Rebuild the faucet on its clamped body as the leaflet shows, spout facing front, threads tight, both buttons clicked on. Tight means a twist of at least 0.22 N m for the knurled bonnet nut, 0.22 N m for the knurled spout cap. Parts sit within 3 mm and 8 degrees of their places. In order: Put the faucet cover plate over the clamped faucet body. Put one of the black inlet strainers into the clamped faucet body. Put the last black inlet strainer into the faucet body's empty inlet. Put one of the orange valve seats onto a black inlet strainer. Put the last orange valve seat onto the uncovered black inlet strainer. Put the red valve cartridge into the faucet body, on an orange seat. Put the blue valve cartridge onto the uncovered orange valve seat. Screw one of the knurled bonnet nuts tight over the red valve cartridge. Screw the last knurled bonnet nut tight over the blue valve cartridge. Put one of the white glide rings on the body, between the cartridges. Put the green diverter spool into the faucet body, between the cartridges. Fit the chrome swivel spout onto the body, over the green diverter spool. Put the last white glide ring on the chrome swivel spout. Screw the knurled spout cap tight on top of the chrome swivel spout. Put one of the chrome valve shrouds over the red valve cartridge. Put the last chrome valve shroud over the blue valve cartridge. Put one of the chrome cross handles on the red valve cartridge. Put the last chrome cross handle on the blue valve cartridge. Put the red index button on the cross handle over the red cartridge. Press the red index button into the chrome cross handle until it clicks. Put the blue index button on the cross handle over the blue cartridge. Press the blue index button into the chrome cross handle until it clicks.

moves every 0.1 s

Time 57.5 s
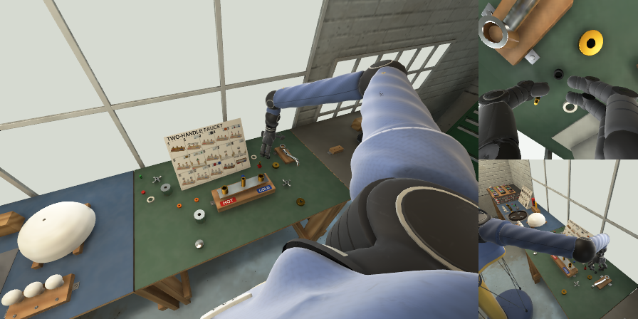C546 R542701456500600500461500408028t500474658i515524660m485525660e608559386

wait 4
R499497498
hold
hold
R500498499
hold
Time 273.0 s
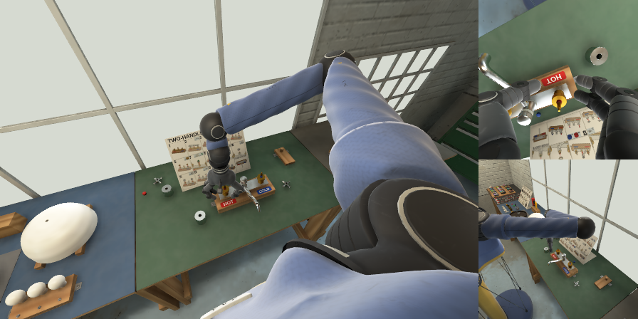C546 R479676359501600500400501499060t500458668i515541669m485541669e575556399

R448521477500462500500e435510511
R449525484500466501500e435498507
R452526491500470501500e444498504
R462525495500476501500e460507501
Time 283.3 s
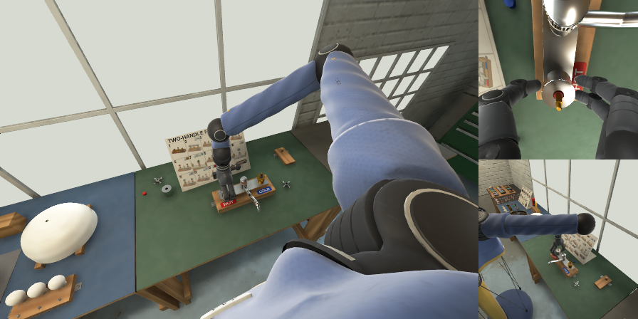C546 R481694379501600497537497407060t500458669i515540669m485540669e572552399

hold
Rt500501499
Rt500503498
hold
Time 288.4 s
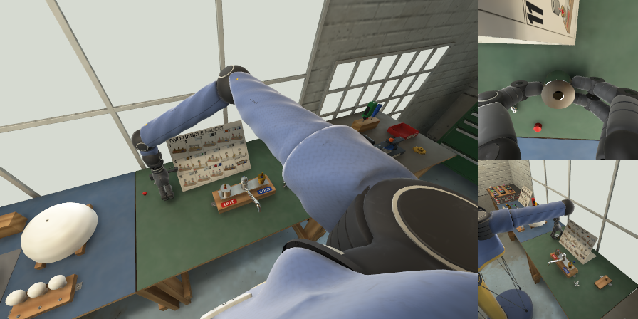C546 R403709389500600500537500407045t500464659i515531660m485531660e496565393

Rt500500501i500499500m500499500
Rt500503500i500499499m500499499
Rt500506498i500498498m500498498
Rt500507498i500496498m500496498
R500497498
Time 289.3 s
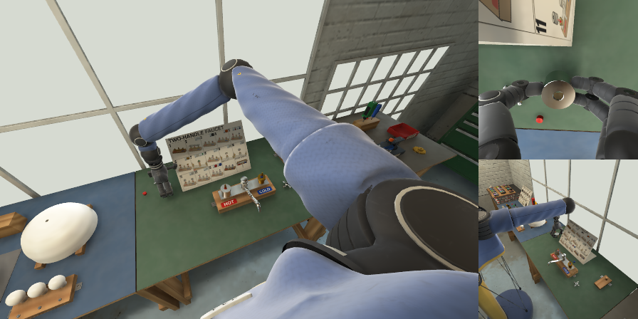C546 R404701389500600500537500407042t500465659i515530660m485530660e499559394

R519448495e526468509
R530451493500500500500e534468509
R542462492e543475510
R552474491e548482509
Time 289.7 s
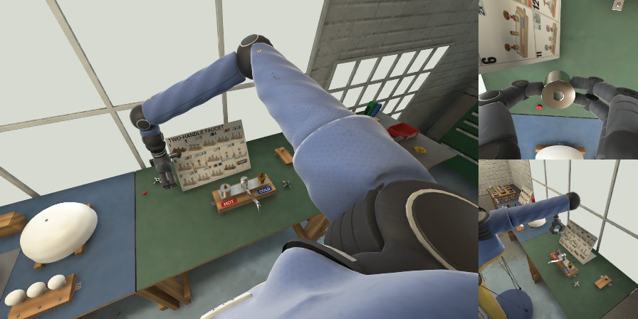C546 R417680387499600501537501407042t500465659i515530660m485530660e514545398

R557483490
R559487489
R559488490
R560490492e555494501
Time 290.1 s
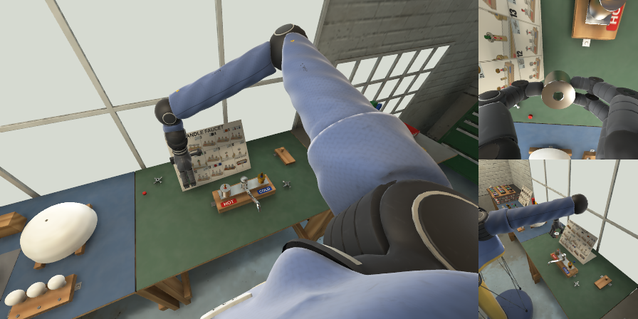C546 R441674383499600501537501407042t500465659i515530660m485530660e538540401

R561491494e559494499
R560491496e560495496
R560492500499500499500
R560494502
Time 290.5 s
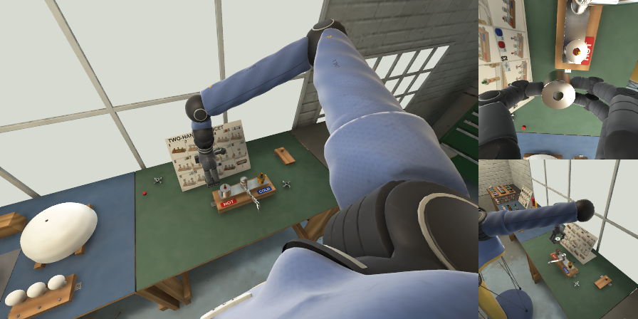C546 R468670382499600500537501407042t500465659i515530660m485530660e565538399

R559494506499500499500
R560496509e564502483
R559497512499500499500e561502480
R557498515499500499500e558505478
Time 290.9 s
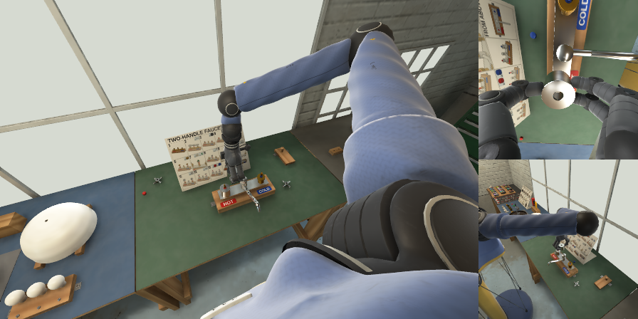C546 R494669387499600499537499407042t500465659i515530660m485530660e593539392

R554500515499500498500
R550500515
R542503512499500499500
R532505508
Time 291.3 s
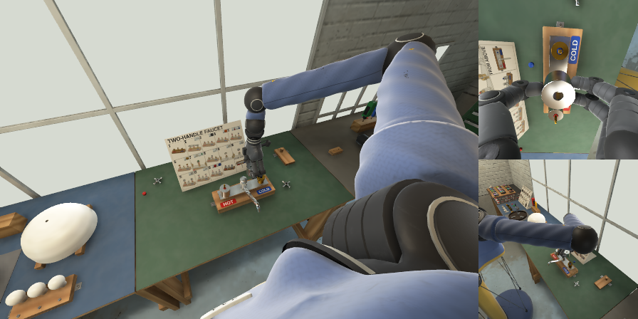C546 R516670394500600497537497407042t500465659i515530660m485530660e614543382

R519507505
R508508502e503501498
R502504500e499500500
hold
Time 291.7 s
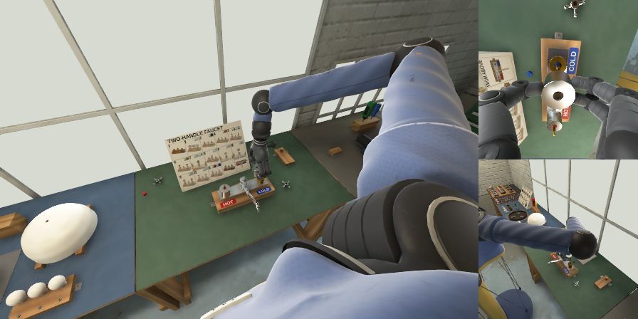C546 R521674396500600497537497407042t500465659i515530660m485530660e618544380

hold
R500498498
hold
hold
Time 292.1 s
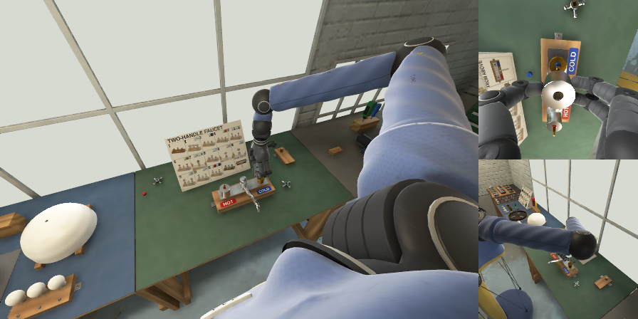C546 R521673396501600497537497407042t500465659i515530660m485530660e618544380

hold
hold
hold
R507500501
R514501503
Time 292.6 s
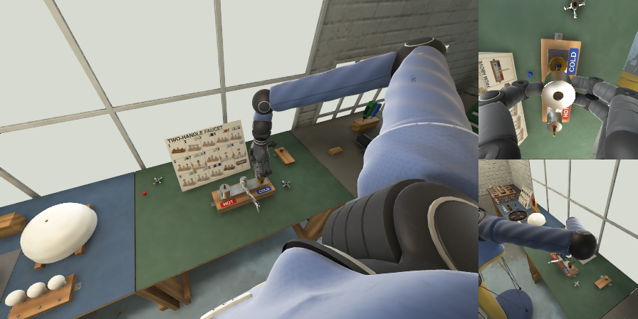C546 R523674396501600497537497407042t500465659i515530660m485530660e619545379

R515501503
R511500503
R505503501
R500507499
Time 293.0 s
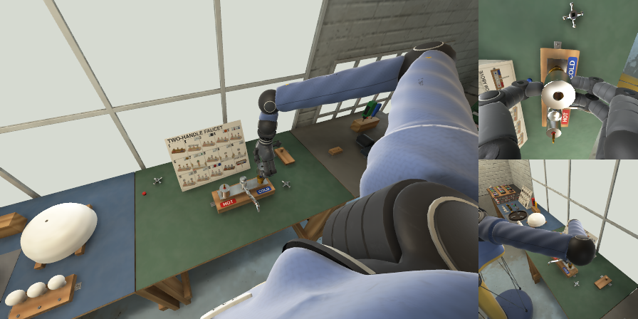C546 R527675398500600497537497407042t500465659i515530660m485530660e623546377

R499512499
R500515499
R500513499e499511501
R500510498e500513500
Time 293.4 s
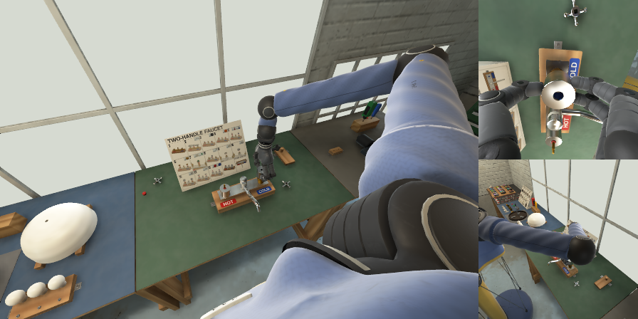C546 R527682398501600497537497407042t500465659i515530660m485530660e622549378

R500507498
R500505499
R499505499
R499508499
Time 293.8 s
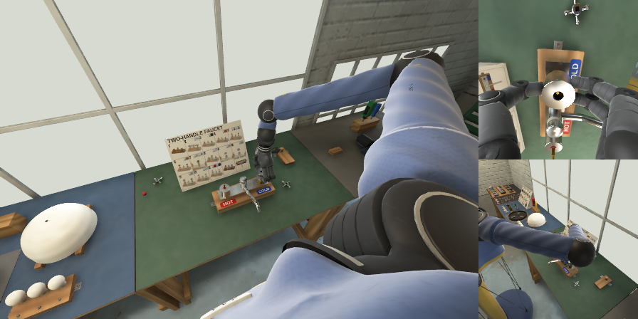C546 R527685398501600497537497407042t500465659i515530660m485530660e621551378

R499512499
R500515498
R500512498e501511501
R500508499
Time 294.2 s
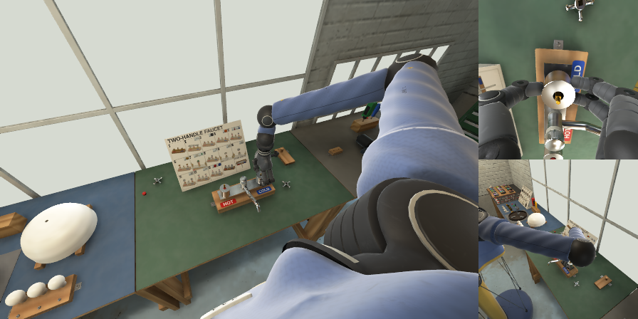C546 R527691398501600497537497407042t500465659i515530660m485530660e620554379

R500503499
R499500499
R499499498
R499499497
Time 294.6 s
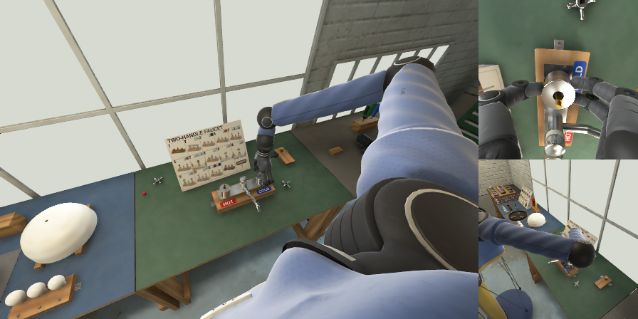C546 R527693398501600497537497407042t500465659i515530660m485530660e619555379

R500498497
R501498498
R501499499
R501499499
